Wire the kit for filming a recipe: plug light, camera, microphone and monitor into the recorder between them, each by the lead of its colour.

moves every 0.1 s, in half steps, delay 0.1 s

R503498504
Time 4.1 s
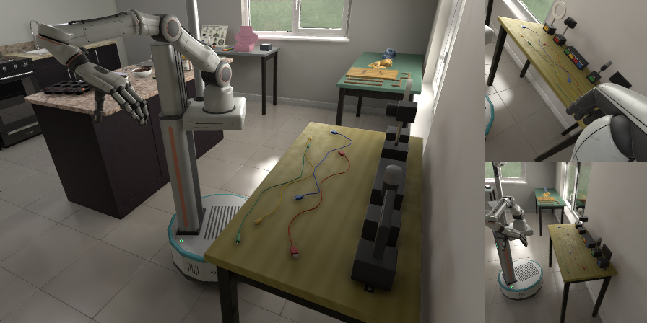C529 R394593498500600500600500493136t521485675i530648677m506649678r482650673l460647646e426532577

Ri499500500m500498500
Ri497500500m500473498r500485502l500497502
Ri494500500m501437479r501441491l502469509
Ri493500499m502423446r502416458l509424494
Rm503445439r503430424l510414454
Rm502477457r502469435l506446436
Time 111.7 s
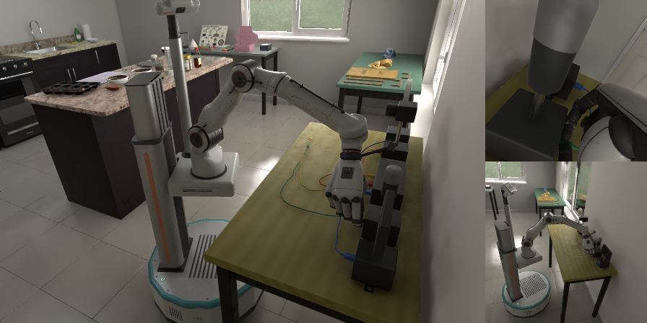C529 R585664439520597488449500414000t523551654i528576657m509564589r485561579l468559572e502570532

R499500502498500495500t501499500
Rt501498500i501502500
R500500500497500496500t501498500i501502500l501500500
R499498502497500496500t500494501i500507500m500499503r500499502l501499501
R494494504498498495500t500488502i498515500m500499508r500500505l501499502
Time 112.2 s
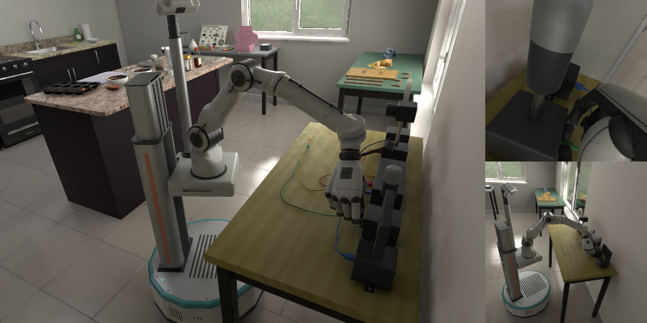C529 R585664439523596487449501414002t524549654i530579657m509564589r485561579l468559572e501569532

R489488504497496492500t500490501i497512500m500499508r500499506l502497508
R487480505493496488500t500497499m499500509r501495507l501498505
R483476508492492485500i497501500m499499508r501497508l502497505
R480462510492484485500m500499507l501498504
R475448510494478489500i498500499m500499504r500501504
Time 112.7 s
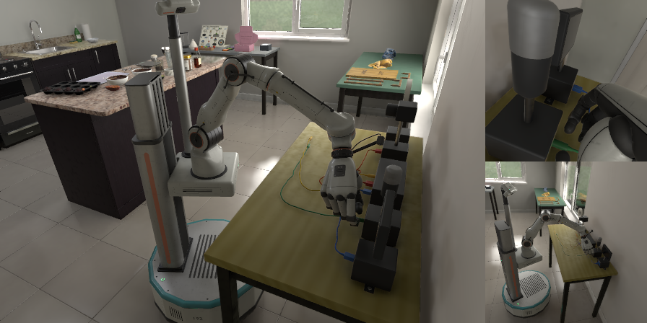C529 R584661440533593483452501412017t524540655i526592657m509563601r486557589l469556579e494564536

R481440507497476496500t501501500r500500503l501500502
R492442503500478500500m500500501l501501502
R500452500500484500500
R504464497500490500500l500501502
R503480499500494500500
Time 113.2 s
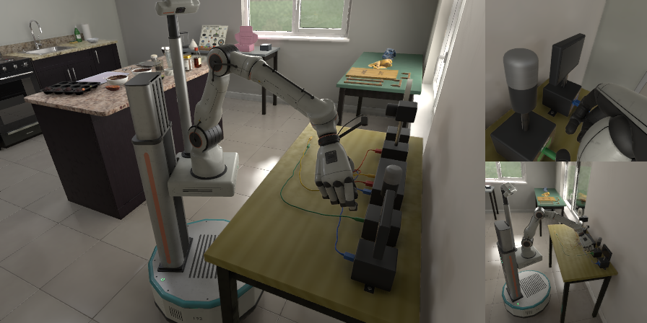C529 R581646441540591488470500404015t524541654i525593656m509562605r486557594l470555583e482557542

hold
hold
hold
hold
B501505500
B503513500
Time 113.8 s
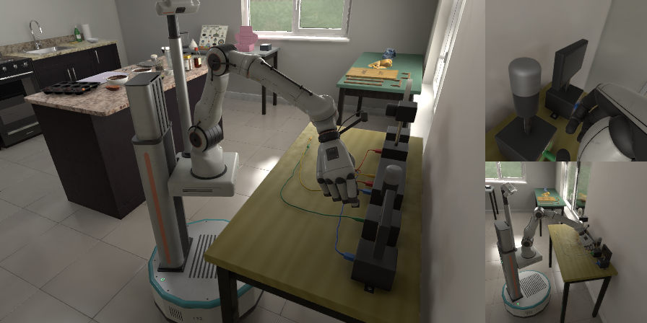C529 R582644441540591489473500404015t524541654i525593656m509562605r486557594l470556585e482557543

B506523500
B508531500
B510539500
B512546500
B514553500
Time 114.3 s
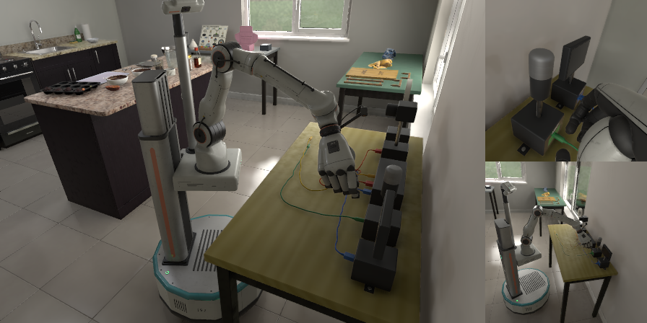C529 R586644454540591489473500404015t524541654i525593656m509562605r486557594l470556585e486557555

B515558500
B516562500
B516564500
B517566500
B517567500
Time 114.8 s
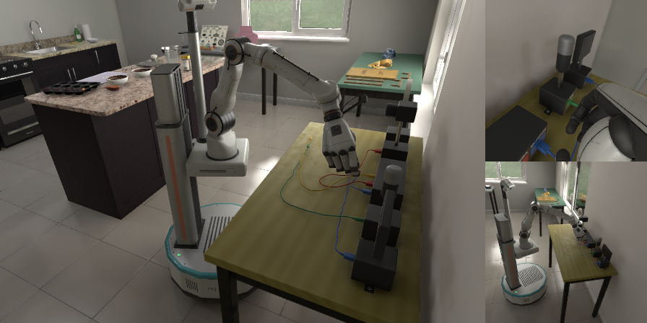C529 R597644489540591489473500404015t524541654i525593656m509562605r486557594l470556585e499557594

B517566500
R499498502 B516562499
B515558499
B514553500
B513547501
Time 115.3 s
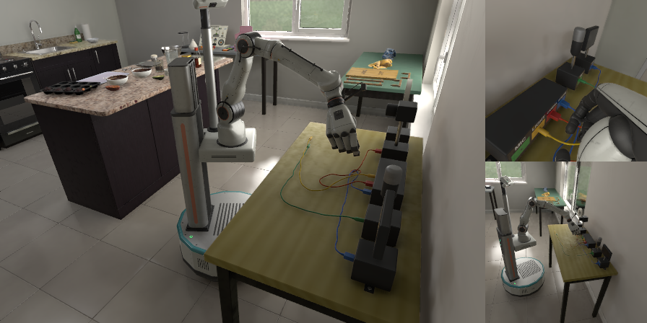C529 R608644520540591488473500404015t524541654i525593656m509562605r486557594l470556585e508557621

B511541500
B508533500
R496498498501500498500 B506524500
B504514500
hold
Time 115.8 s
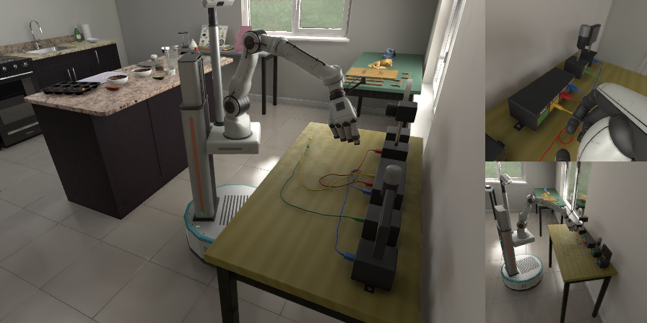C529 R615644540540591488473500404015t524541654i525593656m509562605r486557594l470556585e514557641

R498500499500500500500
hold
hold
hold
R489500515500494500500
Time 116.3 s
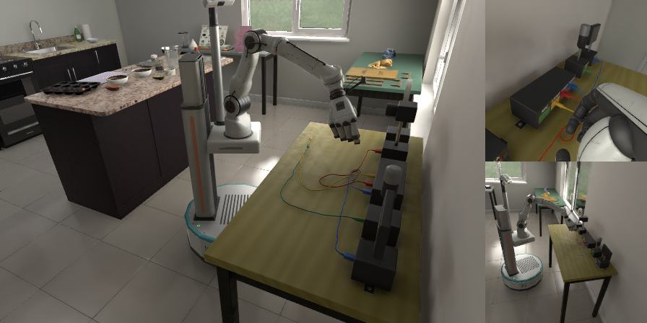C529 R615644541540591488473500404015t524541654i525593656m509562605r486557594l470556585e515557642

R477502531499488502500
R464504543499480502500
R461506550502474501500
R458508551503470499500
R460508552501466498500
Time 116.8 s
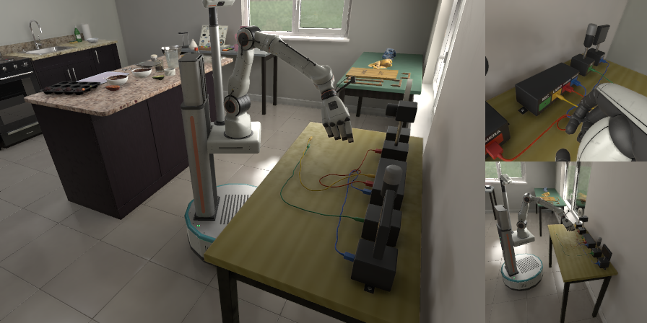C529 R608646551541591495489500401015t525541654i525593656m509562605r486557594l470556585e503552651

R462508548501464498500
R466508544503466499500
R473506538503470499500
R478506532502474501500
R479506530502476501500
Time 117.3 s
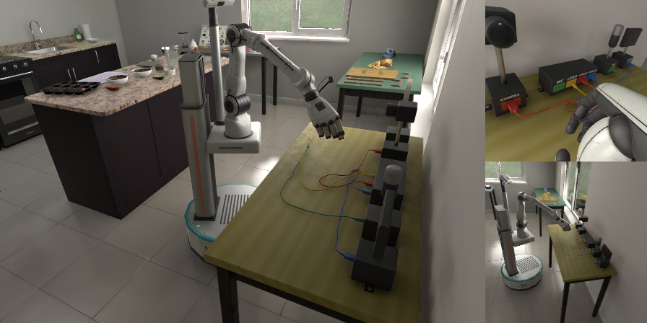C529 R599648564542591508519499402015t524541654i525593656m509562605r486557594l470556585e493551658

R479506530503476499500
R479506530501474498500
R480504528501474498500
R480506533502474501500
R477508535502470501500
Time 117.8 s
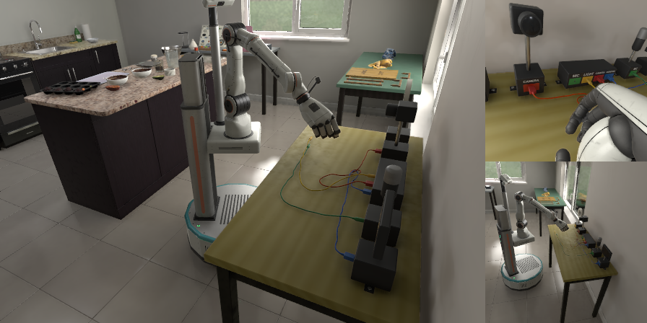C529 R593650571539591516539499408015t525541654i525593656m509562605r486557594l470556585e489550661

R475510539500466500500
R474510541501464498500
R472512545500464500500
R472514546497466505500
R471518548494466508500
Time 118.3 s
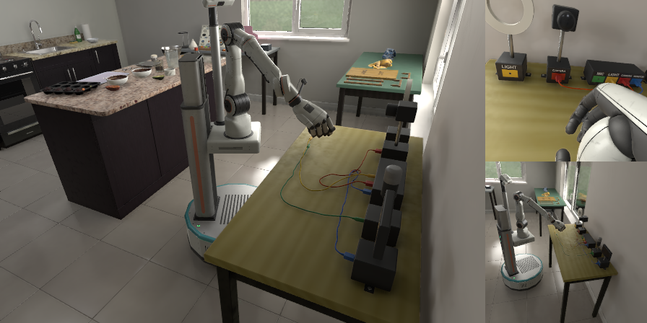C529 R586653583532591526565499424015t524541654i525593656m509562605r486557594l470556585e487551664

R473522549490466511500
R475526548488470512500
R480528543489474510500
R485530537489478508500
R493528525493484506500
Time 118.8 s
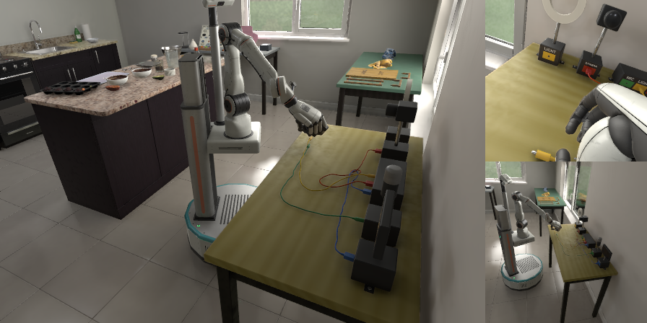C529 R578660596515596522585499447015t524541654i525593656m509562605r486557594l470556585e484551669

R497524516498490504500
R500512509
hold
hold
hold
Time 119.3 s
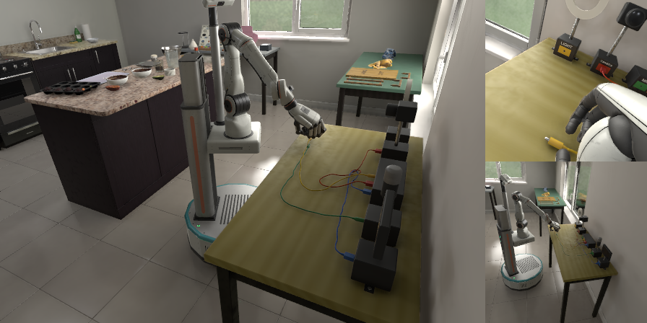C529 R578664599511597521588500453015t525541654i525593656m509562605r486557594l470556585e484551668

hold
hold
R501500498
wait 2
R500500500
hold
Rt500502500i500498500
R504510506t500504500i500495500
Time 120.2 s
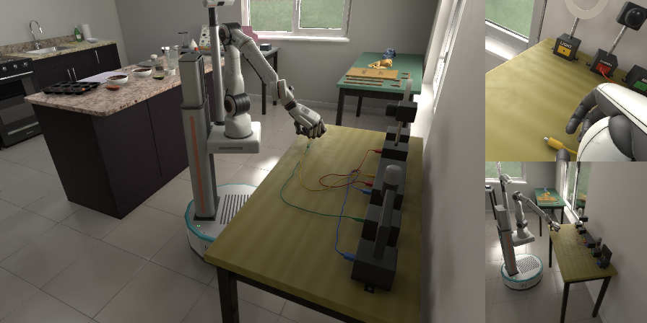C529 R578664599512597522588500453015t524541654i525593656m509562605r486557594l470556585e485551668

R509522513498500499500t500504500
R508526511t500503500i501495500
R505522504t500502500i501495500
R502514501t500502500i501495500
R499508502t500503500i500495500
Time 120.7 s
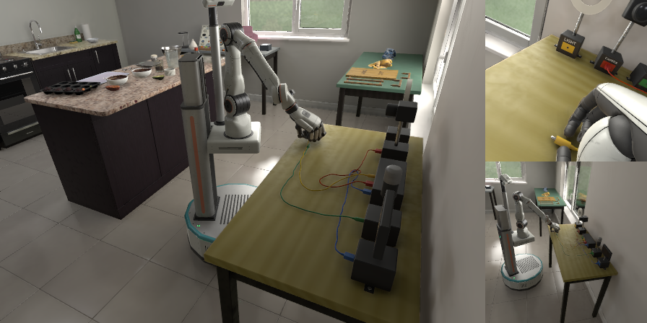C529 R580670601512597521588500453007t525546654i526586657m509562605r486557594l470556585e486551665

Rt500503500i500495500
R500502500500502500500t500503500i500495500
R500502500t500503500i501495500
Rt500503500i501495500
Rt499500500i500499499
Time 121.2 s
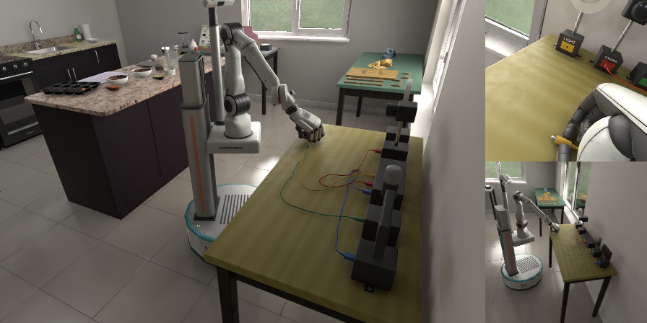C529 R580670601512597521588499452000t525550654i526579657m509562605r486557594l470556585e486551665

Rt500504498i500496497m500500497r499500497l500500497
Rt501508496i501492495m500499495r500500496l501500496
Rt501510496i502491495r500500496
Rt501511496i502490495m500500495r500500496l501501496
Rt501509497i502492496m500500495r500500496
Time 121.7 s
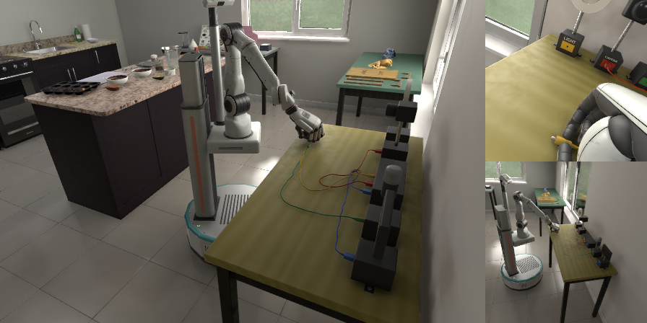C529 R580671601512597521588500452000t525551653i526577656m509561601r486557590l470556581e486551665

Rt501505499i501495498r500500496l501501497
Rt501506498i501494498m500500496r500501496l500501497
Rt501507498i501493497m500500496r500501496l500501497
R500500500t501509496i501491495m500500496r499501496l500501497
R501492503501502498500t501510496i501490495m500501496r499501496l500501497
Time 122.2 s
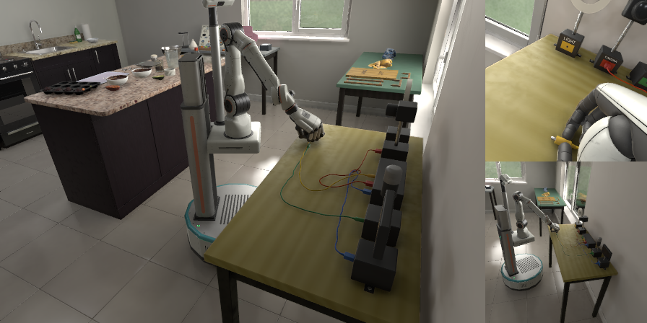C529 R580671601512597521588499452000t525551654i527578656m509561593r486558584l470558575e486551665

R501480503501508498500t501508497i501491496
R503464504504514497500t501505498i501495497m500502498r500502498l500501498
R508454506506518496500t501504499i501496498m500502498
R516448508510524493500t501506498i501495497r500502499
R523446507513528491500t501507497i501493496r499502499
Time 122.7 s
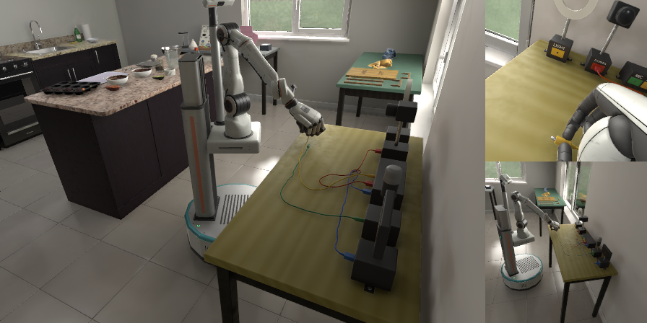C529 R582661602519595523580499439000t525551654i526578657m509564589r486560580l469559572e480551672

R531452505513530491500t501508496i501492496
R537460506511532490500t501509496i502491495
R536472504508530493500t501510496i502490495
R532482502504526495500
R533488500502524496500t502511496i502489495
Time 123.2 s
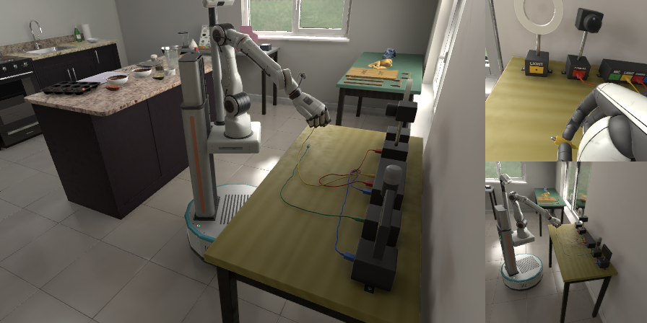C529 R592651604533591524560500420000t525551654i526577656m509564589r485561579l469559572e475552674

R530492501501522498500
R526496501500520500500
R524496500500518500500
R524496500501518498500
R525498498500520500500
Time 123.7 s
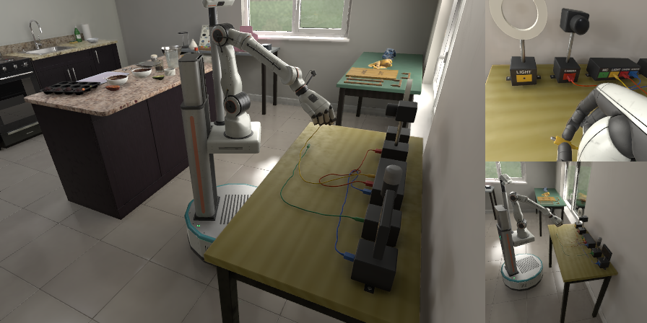C529 R599649604537591519546500411000t525551655i527577657m509564589r485561579l469559572e476552671

R527500499500522500500
R529500498498522499500
R529500498498522499500
R537504497500528500500
R546506497500534500500
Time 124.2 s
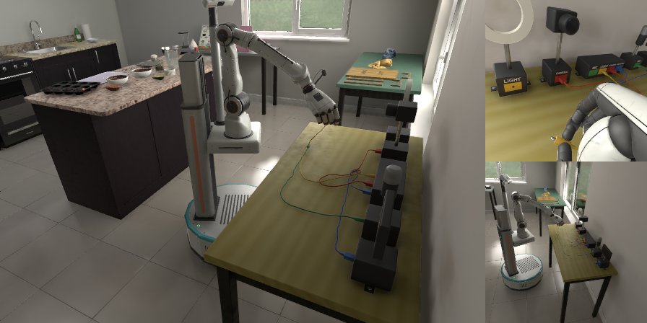C529 R609650603541591510524500403000t525551655i527577657m509564589r485561579l469559572e483551665

R552510498498538499500
R552512498498538499500
R552514498500536500500
R552516498501536503500
R553518496501536507500
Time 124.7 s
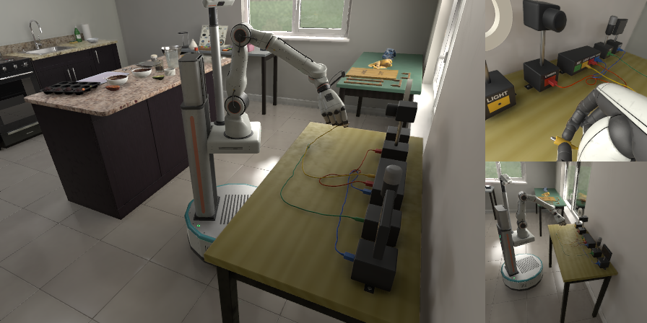C529 R623654602541591496489500401000t525551655i527577657m509564589r485561579l469559572e505552659

R555520495501534512500
R556522493503532512500
R557522491503532512500
R553524492504528511500
R548524492505524509500
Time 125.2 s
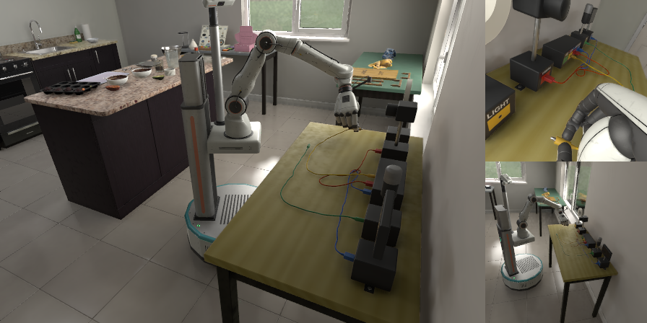C529 R636660600528595488461500408000t525551655i527577657m509564589r485561579l469559572e528560656

R538518489502518505500
R527512490502510501500
R511506494501504498500
hold
Rt501510496i501491495
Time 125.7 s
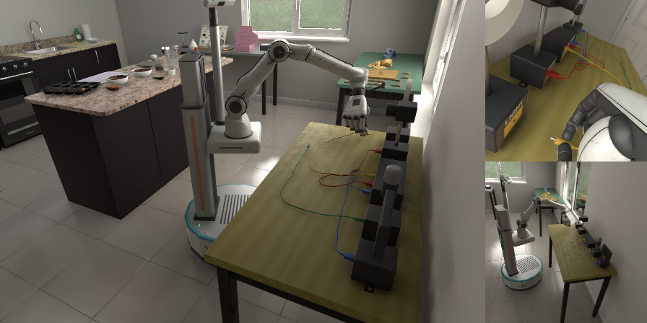C529 R644665598523596487450500413000t525551655i527577657m509564589r485561579l469559572e544570654

Rt501506497i501494497
Rt501505498i501495498
hold
R498496499i501495497
hold
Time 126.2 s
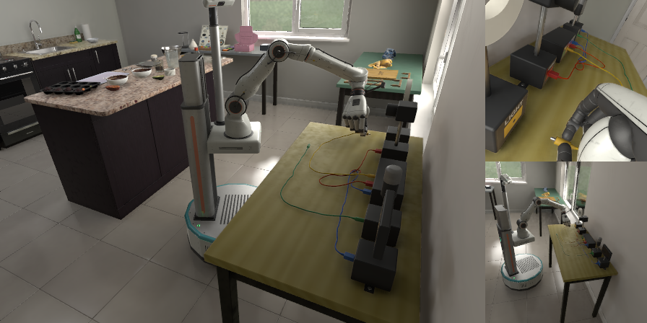C529 R644664598523596487450500413000t525551655i526577658m509564589r485561579l469559572e544570654

hold
R499498497
R511498492
R527498484501502503500
R549498475503504504500
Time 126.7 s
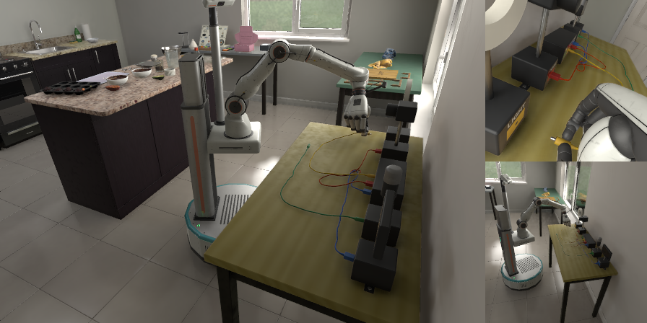C529 R647664596523597487450500414000t525551655i526578657m509564589r485561579l469559572e547573653

R564498468503504504500
R550498473t501507496i501493496
R530498483500502500500t501508496i501492496
R515496492t502509496i502491495
R509498495t502510496i502490495
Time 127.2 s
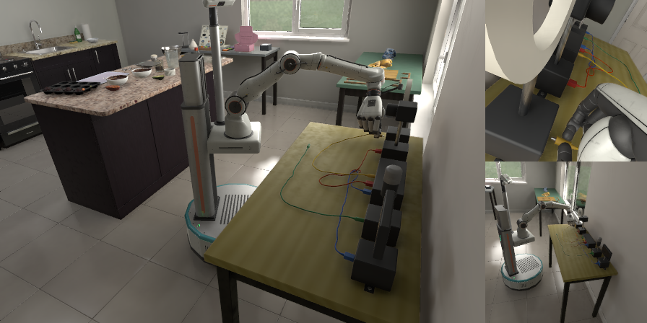C529 R658664590520597488447500415000t525551654i526577657m509564589r485561579l469559572e557584649

R504498497t502509496i502491495
R504498497t501506498i501495497
R505496498t501505498
R505498498
R504498497t502506498
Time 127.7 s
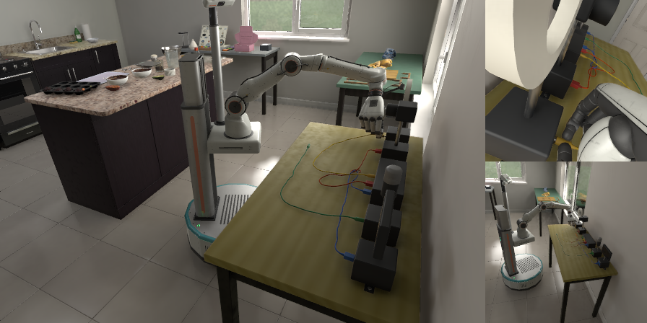C529 R659664589520597488447500415000t525551654i527578657m509564589r485561579l469559572e559587649

Rt502507497i501493496
Rt502508497i501492496
Rt502509496i501491495
Rt503512495i502488494m500500501
Rt504518491i504483490l500500501
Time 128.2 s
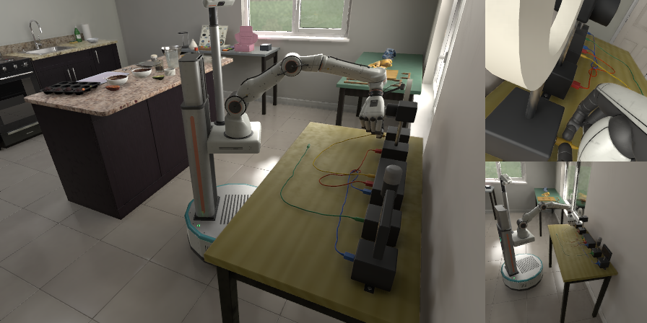C529 R660664589520597488448500415000t524551654i526577657m509564589r485561579l469559572e559587649

Rt504519490i504482489
R504498497500502500500t504520490
R506498496l501500500
R507498494501502498500
R508498493
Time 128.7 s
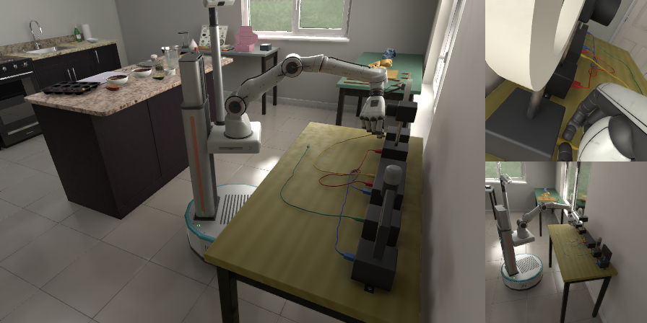C529 R660664589520597488447500415000t524552654i526577657m509564589r485561580l468559573e560588648

R511498492500502500500
R510498493
R511498492
R513498491t504519491i504481489
R511498492498500499500
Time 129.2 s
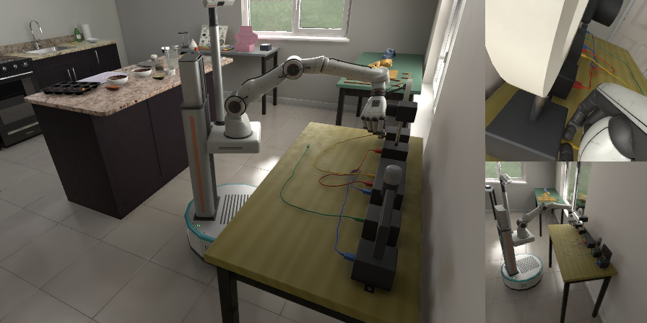C529 R662664588520597488446501416000t521552654i526577657m509564589r485561580l469559573e562591648

hold
R508498493
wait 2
R503498495
R499498497
R496498500
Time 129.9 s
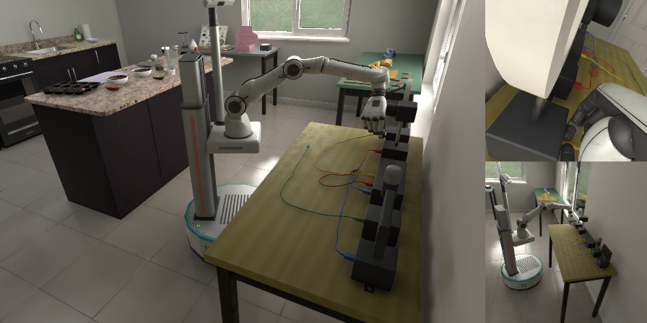C529 R662664588521597487445500416000t521552654i526577657m509564589r485561580l469559573e562591648

R493498501
hold
hold
hold
Rt502510496i502490495
R498500499499500497500t499500500i500499500l500500501
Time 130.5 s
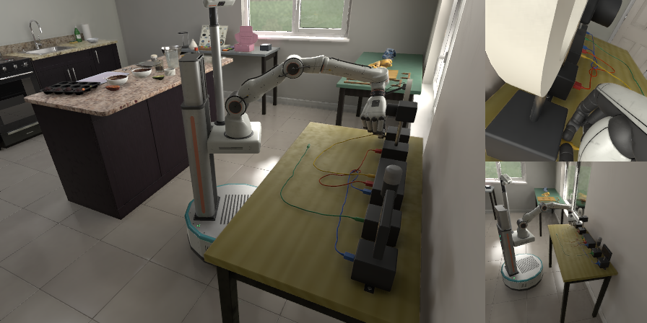C529 R662664588521597487446500416000t522552655i526577657m509564589r485561580l469559573e561589648

R498500499498500495500t500499500i500501500l500500501
R498500499498500495500t501498500i500502500l501500500
Rt501498499i500502499l501500500
R497498501499500497500t500498500i499503500
R490492502499498497500t501492500i498511500m500498506r500497504l501498503
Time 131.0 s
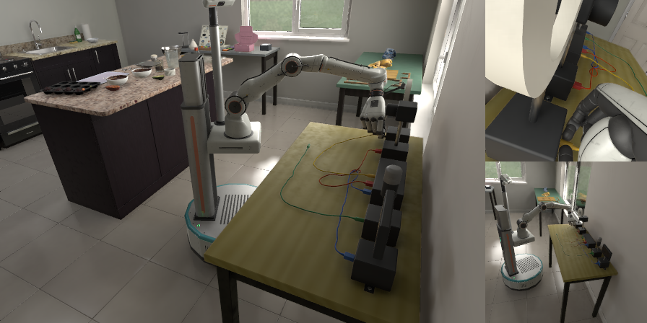C529 R662664588524596486446501416002t522548654i526579657m509564589r485561580l468559573e559587649

R482480505499494497500t501488501i498513499m500499508r501496505l500499505
R466468506497486496500t502492500i499510499m500500508r500497510l501499506
R449462505496480494500t501499500m499500508r500499507l501499503
R437464502497474492500m499499507r500499505l502497505
R432470499497470492500m500500503r500500503l501498504
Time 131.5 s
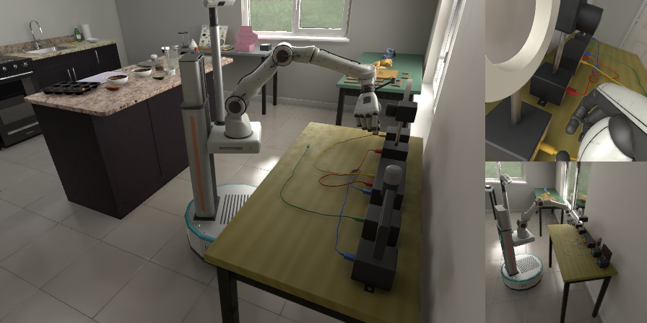C529 R654657589530594487457501410017t524540655i524592656m509563601r486557589l469557579e548575650

R430478498495468491500m500500503r500500503l501498504
R430482494496466489500l500500503
R431488492499466493500r500500502
R432490490500466496500m500500501
R436492490500464496500
